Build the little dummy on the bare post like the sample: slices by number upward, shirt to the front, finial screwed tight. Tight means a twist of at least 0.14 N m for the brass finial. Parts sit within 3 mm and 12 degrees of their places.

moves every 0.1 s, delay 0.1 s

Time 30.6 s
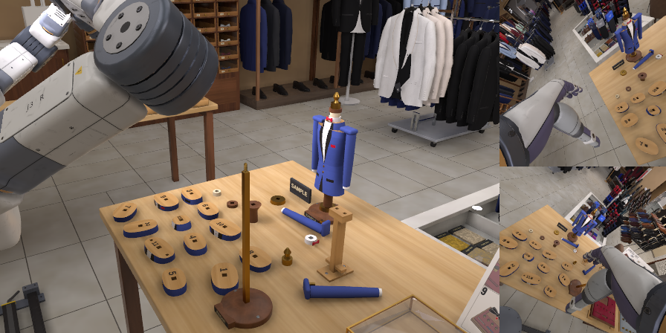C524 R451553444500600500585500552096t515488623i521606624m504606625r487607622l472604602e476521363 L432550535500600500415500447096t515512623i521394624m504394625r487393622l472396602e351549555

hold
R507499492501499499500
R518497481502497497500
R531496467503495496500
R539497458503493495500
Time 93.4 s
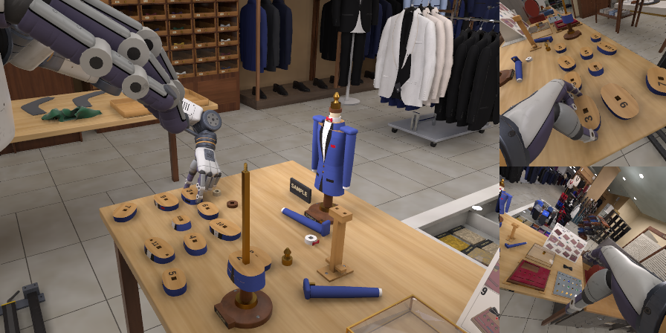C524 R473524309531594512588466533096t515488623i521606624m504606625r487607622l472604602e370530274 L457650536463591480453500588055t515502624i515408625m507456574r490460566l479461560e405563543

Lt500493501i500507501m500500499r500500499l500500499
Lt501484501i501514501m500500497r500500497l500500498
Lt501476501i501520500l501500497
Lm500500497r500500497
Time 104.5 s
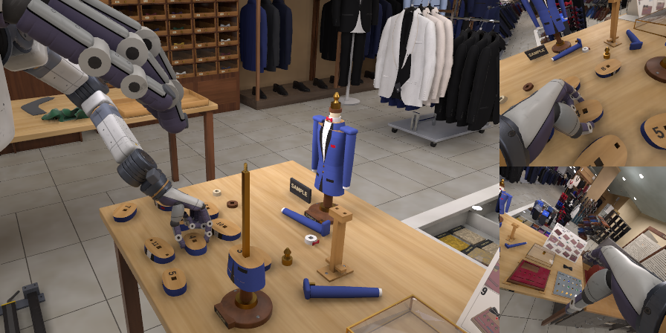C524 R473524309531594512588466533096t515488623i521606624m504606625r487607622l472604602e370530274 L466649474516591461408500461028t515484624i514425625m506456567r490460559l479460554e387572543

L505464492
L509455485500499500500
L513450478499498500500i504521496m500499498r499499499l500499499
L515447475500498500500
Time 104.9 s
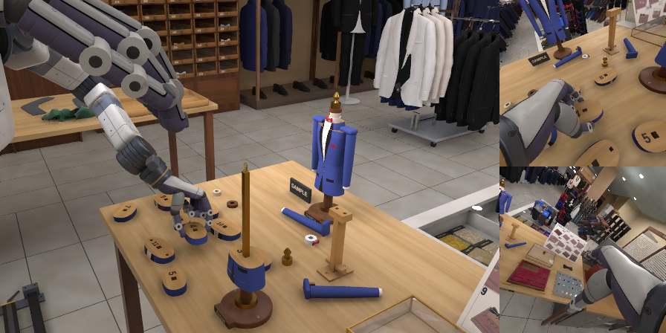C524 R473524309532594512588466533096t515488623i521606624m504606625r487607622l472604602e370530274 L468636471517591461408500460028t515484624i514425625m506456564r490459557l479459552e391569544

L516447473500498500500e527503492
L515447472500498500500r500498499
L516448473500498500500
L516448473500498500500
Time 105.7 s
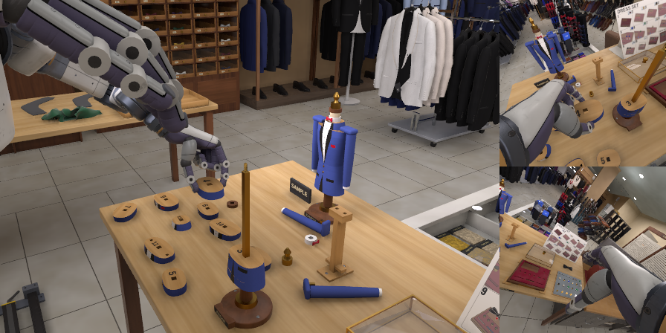C524 R473524309531594512588466533096t515488623i521606624m504606625r487607622l472604602e370530274 L480596450519591462411500455028t515484624i516425626m506455563r490457556l478458551e418572530

L516448472500498500500
L516449472500498501500
L518453469500497500500
L522460463e544482454
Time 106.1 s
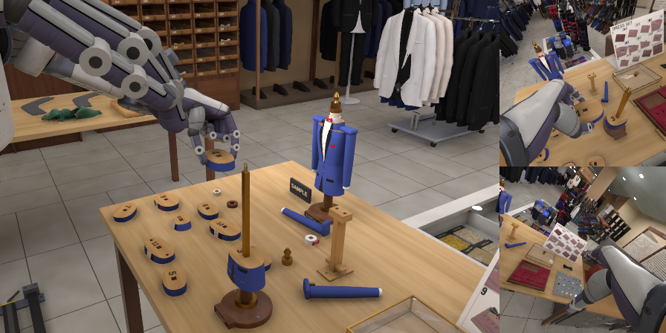C524 R473524309531594512588466533096t515488623i521606624m504606625r487607622l472604602e370530274 L486576440520591463412499452028t515484624i516425626m506455563r490457556l478458551e436569515

L524470458500498500500e539483452
L525480457500498500500t503479496e532484454
L520494464500498500500
L513508477
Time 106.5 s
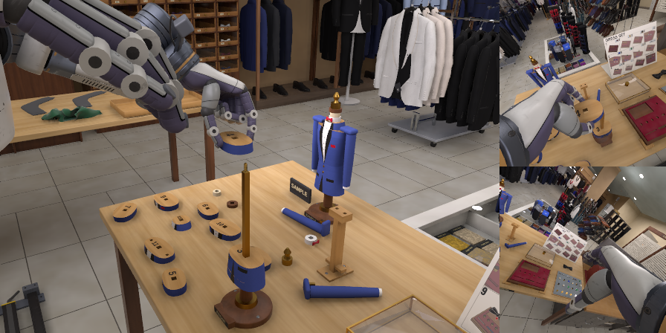C524 R473524308531594512588466533096t515488623i521606624m504606625r487607622l472604602e370530274 L495565424521591463414500449028t515484624i516425626m506455563r490457556l478458551e449563498

L506514490
L502510498
L500503500
hold
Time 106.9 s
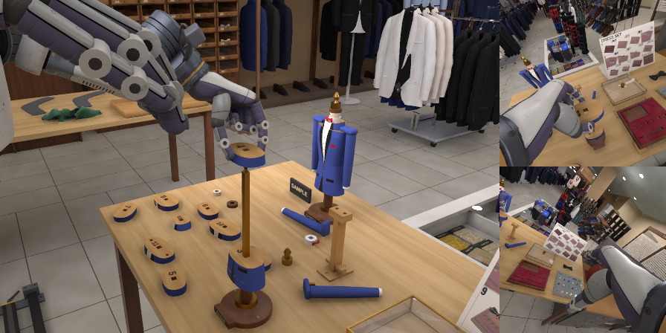C524 R473524309531594512588466533096t515488623i521606624m504606625r487607622l472604602e370530274 L498569420521591464414500449028t516484624i516426626m506455563r490457556l478458551e449565496

hold
hold
hold
L500501501500499500500
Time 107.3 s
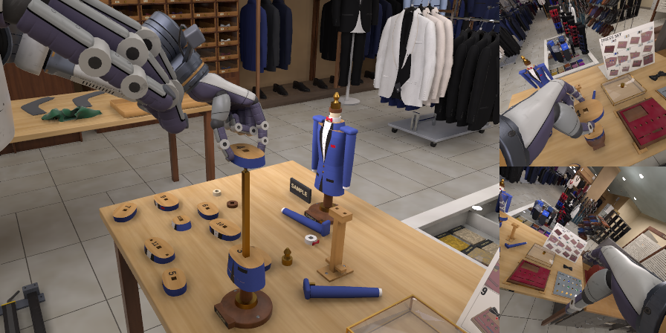C524 R473524308531594512588466533096t515488623i521606624m504606625r487607622l472604602e370530274 L498569420521591464414500449028t516484624i516426626m506455563r490457556l478458551e449565496

L500502502
L499507501
L499511501
L500515500
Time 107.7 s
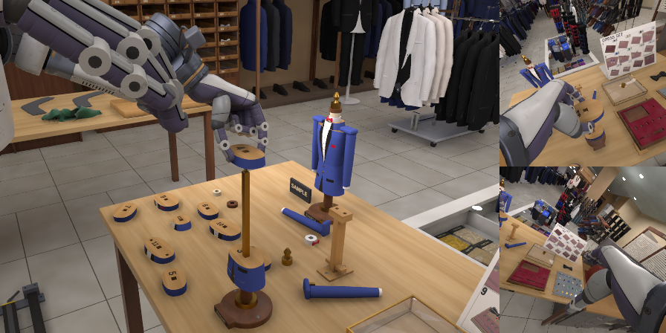C524 R473524309531594512588466533096t515488623i521606624m504606625r487607622l472604602e370530274 L497571420522591464415500448028t516484624i516426626m506455563r490457556l478458551e448566497

L500516500
L500523500
L500531500e490512507
L500543500e486516508
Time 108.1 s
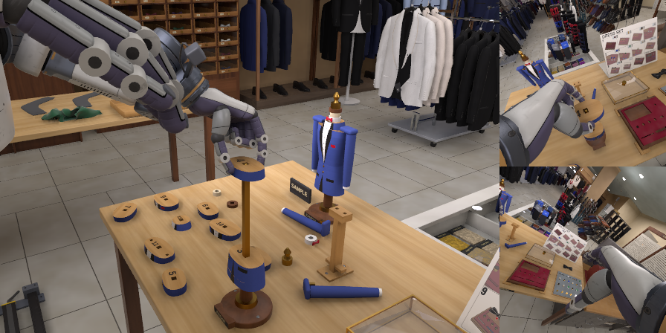C524 R473524308531594512588466533096t515488623i521606624m504606625r487607622l472604602e370530274 L497578420522591464414500448028t516484624i516426626m506455563r490457556l478458551e445570498

L500550500e484519508
L500554500e482522507
L500555500e482521505
L500553500e482519504
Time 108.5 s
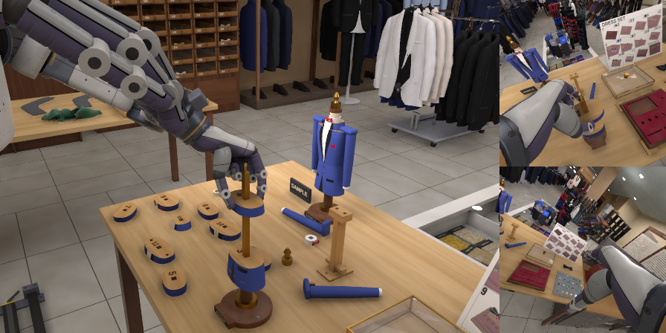C524 R473524309531594512588466533096t515488623i521606624m504606625r487607622l472604602e370530274 L497597420522591464414500448029t516484624i516426626m506455563r490457556l478458551e439577501

L500550500e484516503
L500539500
L500528501
L500515500
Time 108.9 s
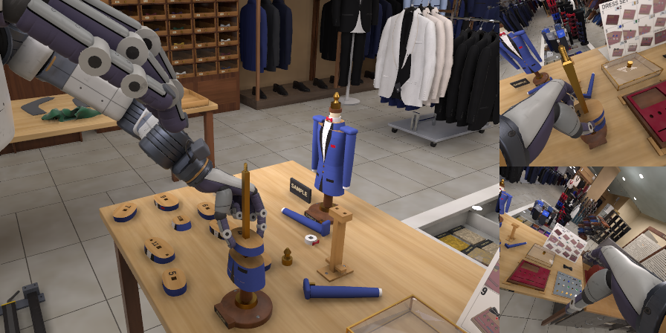C524 R473524309532594512588466533096t515488623i521606624m504606625r487607622l472604602e370530274 L498614420522591464414500448029t516484624i516426626m506455563r490457556l478458551e434583501

L500508500t501484498i501515497
L500503500t500495499i500505499
Lt500501500i500499500
Lt500503500i500497500
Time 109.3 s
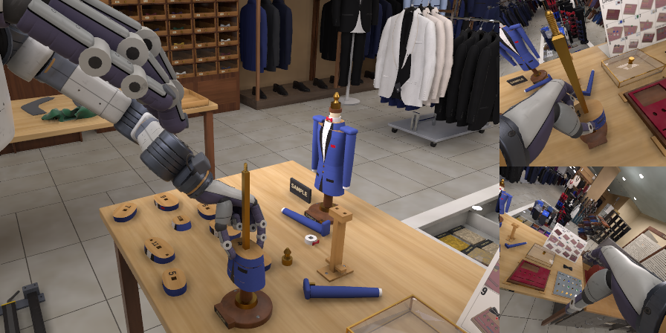C524 R473524309531594512588466533096t515488623i521606624m504606625r487607622l472604602e370530274 L498618420522591464414500448030t516485624i515425626m506455563r490457556l478458551e433583501

Lt500505500i500495500
Lt499506500i500492500m500501505r500502503l500501502
Lt499503500i500494500m500500506r500503504l501502506
Lt499500500m500500507r500501505
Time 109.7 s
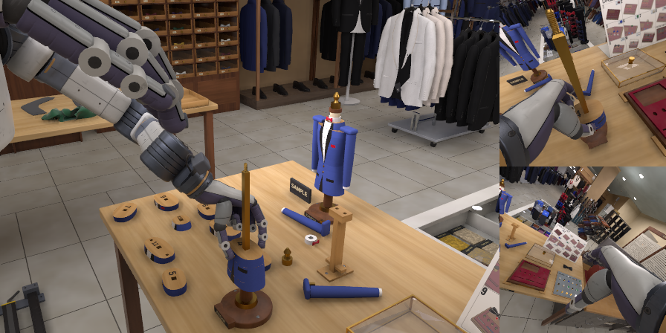C524 R473524309531594512588466533096t515488623i521606624m504606625r487607622l472604602e370530274 L497618420522591464414500448039t516491624i515418626m506456566r490458558l478459553e433583501

L497495504m500500506r500501503l500500502
L492485513m500501505r500500502l500500502
L482482523500501500500t500499500i500501500r500501505
L469487531500502500500e482493537
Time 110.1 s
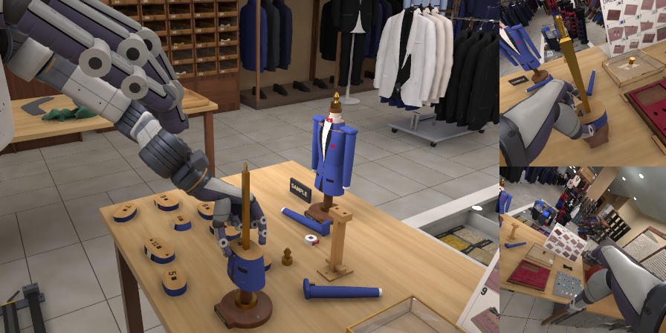C524 R474524308531594512588466533096t515488623i521606624m504606625r487607622l472604602e370530274 L496614423522591464414500448038t515490624i515416626m506457573r490460562l478460557e431582506

L457502530500505500500r500500502l500500502e474496540
L451516523500507500500r500500501e468500537
L448527515500508500500e464503531
L447531511500508500500e463503528
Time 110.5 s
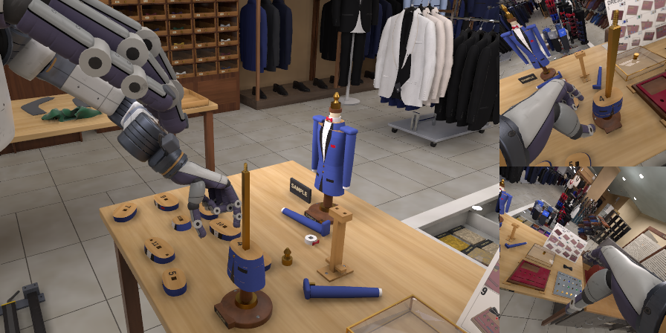C524 R473524309532594512588466533096t515488623i521606624m504606625r487607622l472604602e370530274 L479616433520591462411500454037t515489624i515417626m506457574r490460566l478461559e420582520

L450534510500508500500e464501525
L454540510500508501500e465502522
L468541509500507501500e473501515
L485539508e482502508
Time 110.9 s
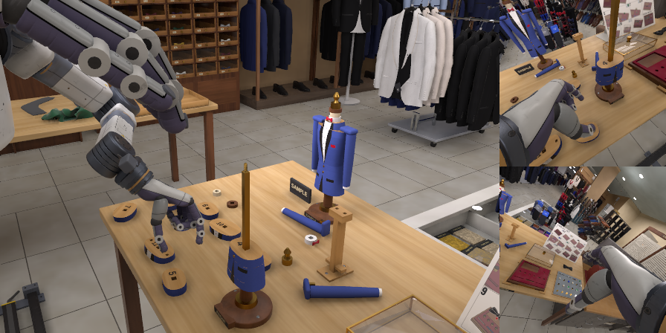C524 R473524308532594512588466533096t515488623i521606624m504606625r487607622l472604602e370530274 L461630437515591461407500464037t515489624i515417626m506457574r490460566l478461560e407583528

L498528505500502500500e492502503
L502515502
L501505500
hold
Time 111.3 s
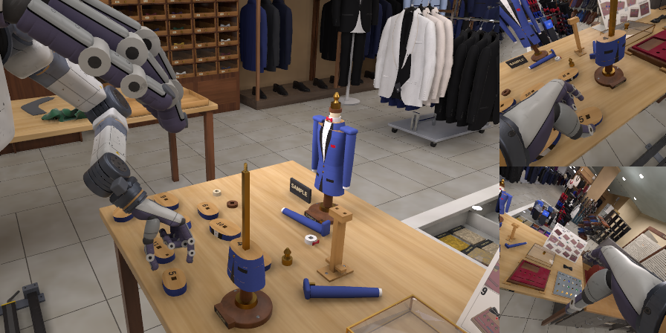C524 R473524309531594512588466533096t515488623i521606624m504606625r487607622l472604602e370530274 L459639439514591460406500466037t515489624i515417626m506457574r490460566l478461560e405583529

hold
L500512500
L500524500t500496500i500505500
L500529500
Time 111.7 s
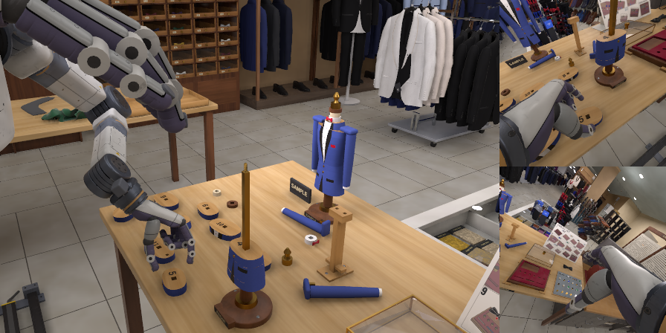C524 R473524309532594512588466533096t515488623i521606624m504606625r487607622l472604602e370530274 L459642439514591460406500466037t515489624i515417626m506457574r490460566l478461560e404585528

L500523500t500496500i500505500
L500513500t500496500i500505500
Lt500496500i500505500
L500501500t500496500i500502500
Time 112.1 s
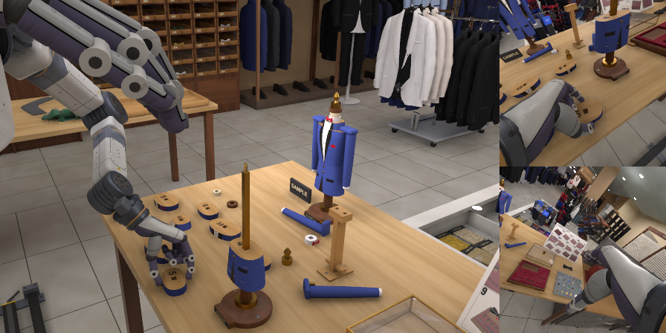C524 R473524309531594512588466533096t515488623i521606624m504606625r487607622l472604602e370530274 L459649439514591460406500466029t515485624i515424626m506457574r490460566l478461560e403587526

Li500505499
Lt501489498i501513497m500500498r500500498l501500498
Lt501481496i502520495m500500497r500500497
Lt501480496m500500497r500500497l501500497
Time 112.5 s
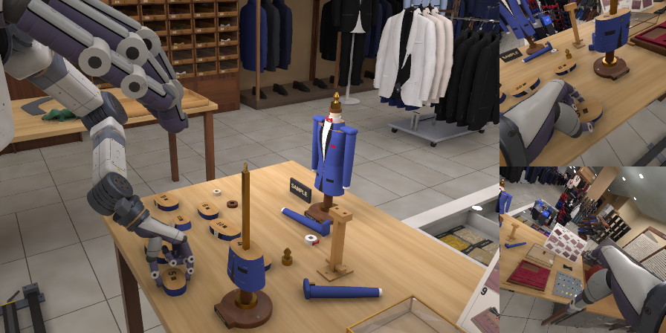C524 R473524309531594512588466533096t515488623i521606624m504606625r487607622l472604602e370530274 L459650439514591460406500466027t515483624i515426625m506457572r490460565l479460558e403587526

Lt501479496i502520496m500500497r500500497
Lm500500497r500500497l501500498
Lm500500497r500500497l500500498
Lm500500497r500500497l500500498
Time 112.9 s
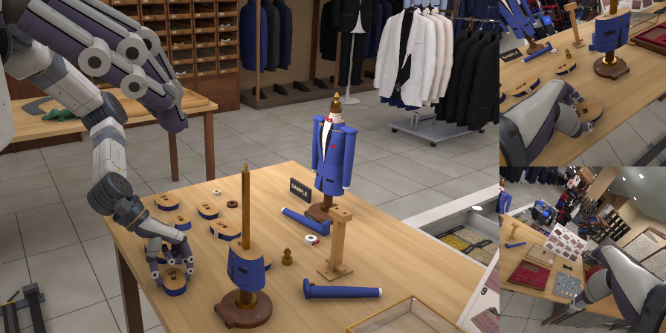C524 R473524309531594512588466533096t515488623i521606624m504606625r487607622l472604602e370530274 L459649439514591460406500466027t515483624i515426625m506457568r490460561l479460555e403587526

L501493500
L502480499m500500497r500499497l500499498e506493504
L505465498e511490505
L509454495500499500500e516489503
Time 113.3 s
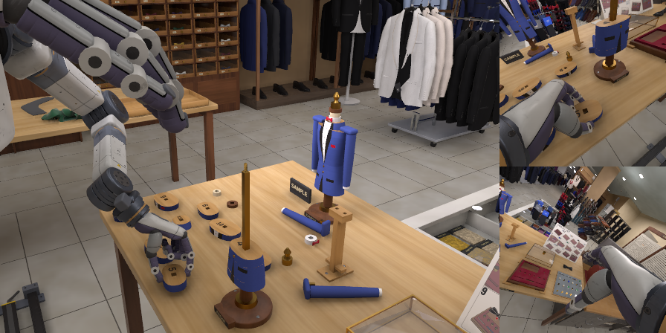C524 R473524309532594512588466533096t515488623i521606624m504606625r487607622l472604602e370530274 L460643438514591460406500466027t515483624i515426625m506457565r490460558l479460553e405585527

L514449493500498500500m500499498r499499499l500499498e519491499
L517446491500497500500e523492494
L518446491500497500500e525493491
L518446491500497500500m500499499r500498499e527492489
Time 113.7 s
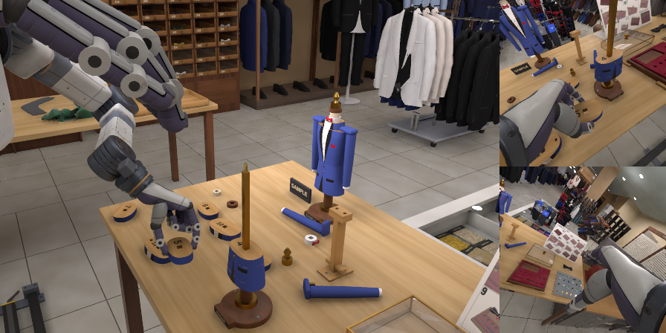C524 R473524309531594512588466533096t515488623i521606624m504606625r487607622l472604602e370530274 L465623436516591461407500463027t515483624i515426625m506456563r490459557l478459551e413581526

L518445491500497500500e530491487
L518446491500497500500e531490485
L518445491500497500500e533489482
L518445491500497500500e534487480
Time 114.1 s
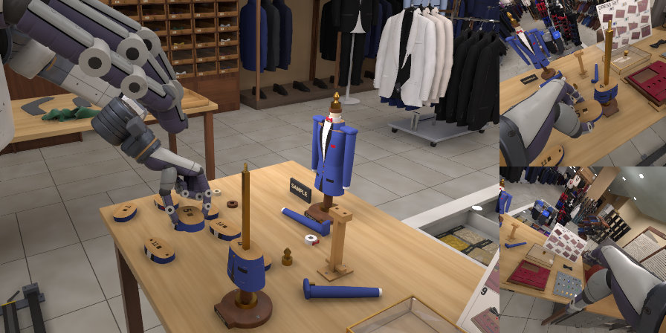C524 R473524309531594512588466533096t515488623i521606624m504606625r487607622l472604602e370530274 L472602432517590461409500459028t515483624i515426625m506455562r490457556l478459551e424578520

L518445491500497500500e534484478
L518445491500497500500e534482477
L518445491500497500500e533479476
L518445491500497500500e533476475
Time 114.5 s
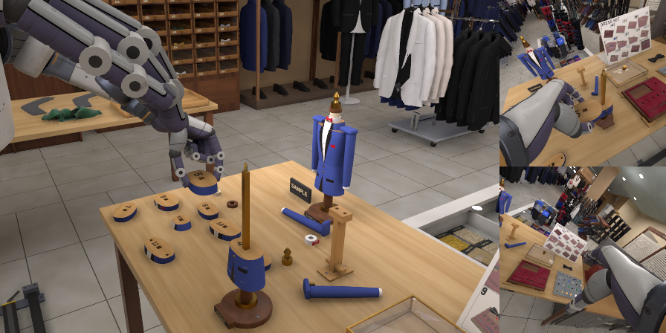C524 R473524309531594512588466533096t515488623i521606624m504606625r487607622l472604602e370530274 L479581429519590462410500456028t515483624i515426625m506455562r490457556l478459551e437571512

L521448490500497500500e533467478
L527454487500497500500e533454483
L532469485500497500500e527456487
L535489483500497500500e518473486
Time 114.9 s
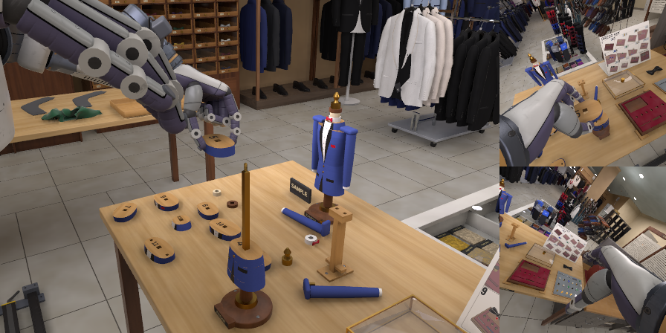C524 R473524309531594512588466533096t515488623i521606624m504606625r487607622l472604602e370530274 L489563424520591463412500452028t515483624i515426625m506455562r490457556l478459551e449556505

L529508486500498500500
L520518491
L509518496
L502511499
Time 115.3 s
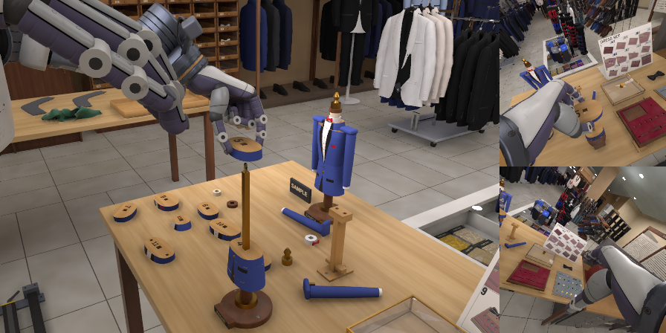C524 R474524308531594512588466533096t515488623i521606624m504606625r487607622l472604602e370530274 L498568420520591463413500450028t515483624i515426625m506455562r490457556l478459551e451556501

hold
hold
hold
L501501499500499500500
L501502499
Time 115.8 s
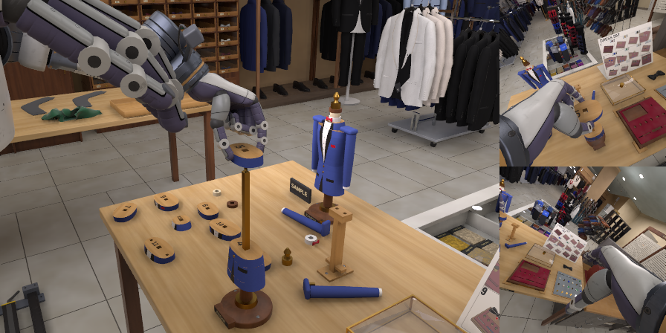C524 R473524309531594512588466533096t515488623i521606624m504606625r487607622l472604602e370530274 L497569420521591463413500450028t515483624i515426625m506455562r490457556l478459551e451556501

L500507499500499500500
L500513500
L500517500
L500519501
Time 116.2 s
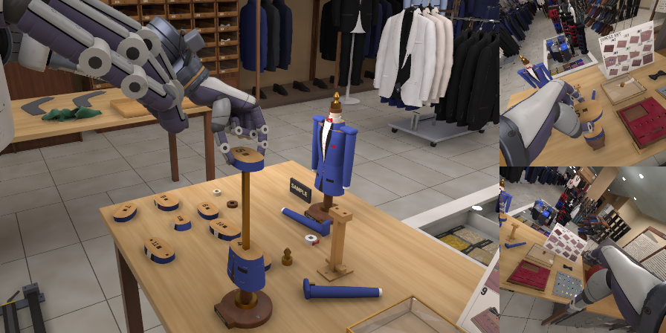C524 R473524308531594512588466533096t515488623i521606624m504606625r487607622l472604602e370530274 L498572420521591463414500449028t515483624i515426625m506455562r490457556l478459551e450559501

L500529501e492511505
L500541500e489516506
L500553500e486522505
L500558500e484525504
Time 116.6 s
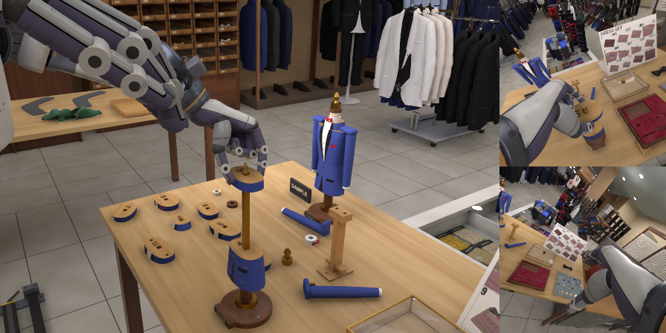C524 R473524309532594512588466533096t515488623i521606624m504606625r487607622l472604602e370530274 L498585420521591463414500449028t515483624i515426625m506455562r490457556l478459551e446565503

L500559500e484524503
L500556500e485522502
L500546500e488517501
L500532500
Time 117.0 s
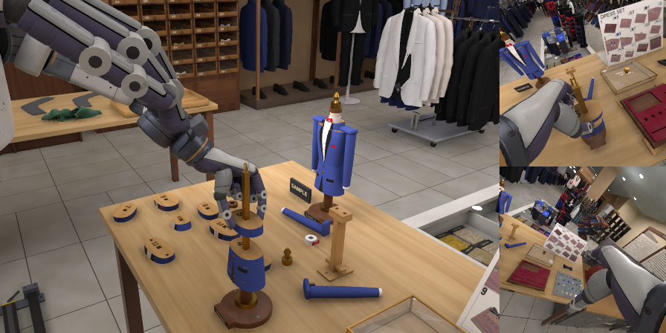C524 R473524309531594512588466533096t515488623i521606624m504606625r487607622l472604602e370530274 L498607420521591463414500449028t515483624i515426625m506455562r490457556l478459551e440573504

L500518500t500479496
L500509500t500484497i502515497
L500503500t500495499i501505499
L500501500t501501500i500499500
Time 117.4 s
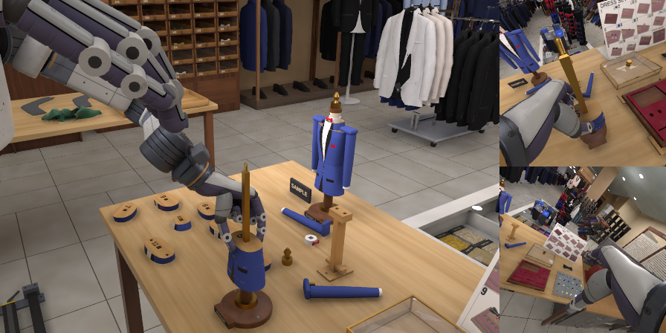C524 R473524309532594512588466533096t515488623i521606624m504606625r487607622l472604602e370530274 L498613420521591463414500449028t514483624i515426625m506455562r490457556l478459551e439575504

Lt501503500i500497500
Lt501505500i500495500
Lt500506500i500492500m500501505r500500503l500500503
Lt500503500i500494500m500502507r500501504l500501503
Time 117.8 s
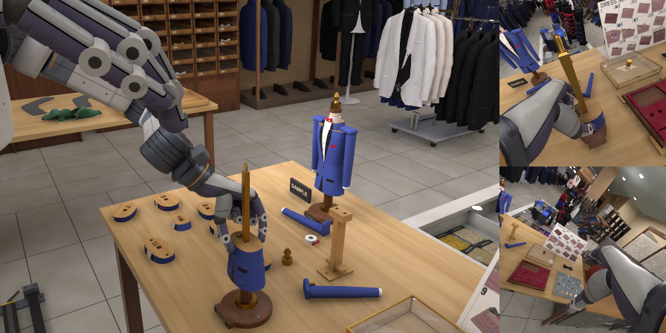C524 R473524309531594512588466533096t515488623i521606624m504606625r487607622l472604602e370530274 L498614420521591463414500449036t515489624i515420625m506455563r490457557l478459552e439575504

Li500497500m500501508r500502507l501502506
L497494505t500499500m500500506l500501503
L492485513m500500505r500499503l500500503
L486480528t500500501m500500503r500500502l500500502
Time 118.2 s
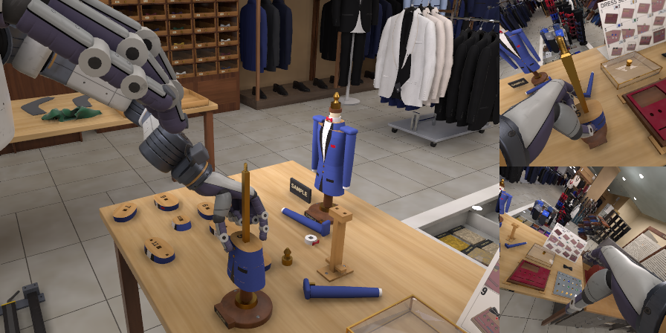C524 R473524308531594512588466533096t515488623i521606624m504606625r487607622l472604602e370530274 L496612422521591463414500449037t515489624i515417625m506457573r490459563l478460557e438574506

L480483543t500501500r500500502e482487542
L477494554e472485552
L480505558r500501501l501500501e464485554
L482513559500501500500e458485552
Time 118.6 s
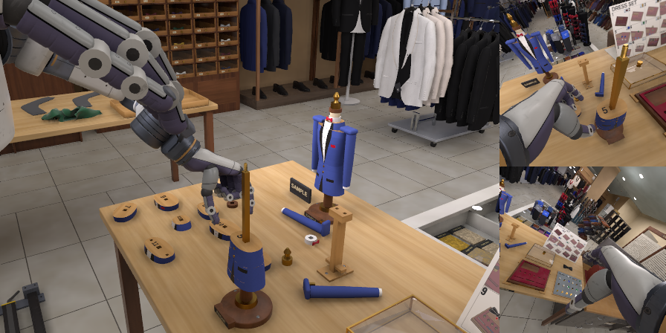C524 R473524308532594512588466533096t515488623i521606624m504606625r487607622l472604602e370530274 L490608437522591463414500449038t515490624i515417625m506457574r490459565l478460558e432571518

L483517559e455481549
L483517559l500501501
L484517560500501501500
L483517560
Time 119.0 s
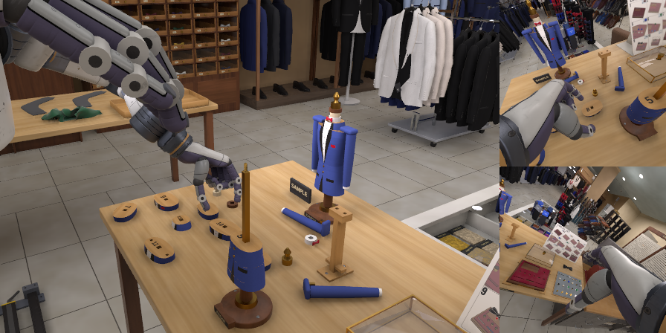C524 R473524308532594512588466533096t515488623i521606624m504606625r487607622l472604602e370530274 L482615463521591463413500450038t515490624i515417625m506457574r490460566l479461560e411561541

L484517559500501500500
L483518559
L484517559500501500500
L484518559
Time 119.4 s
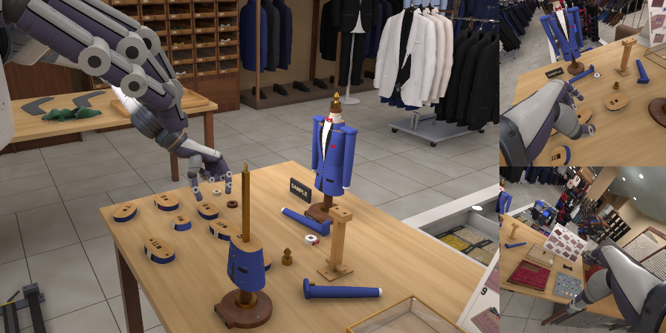C524 R473524309532594512588466533096t515488623i521606624m504606625r487607622l472604602e370530274 L476621485521591463413500451038t515490624i515417625m506457574r490460566l479461560e394550551

L484519558500501500500
L484524556
L486529554500501500500
L491532543
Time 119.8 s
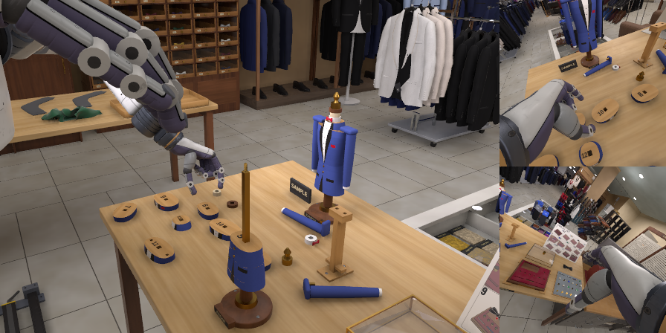C524 R473524309532594512588466533096t515488623i521606624m504606625r487607622l472604602e370530274 L470630507520590463412500453038t515490624i515417625m506457574r490460566l479461560e384540555

L498531529
L502524513
L502513505
hold
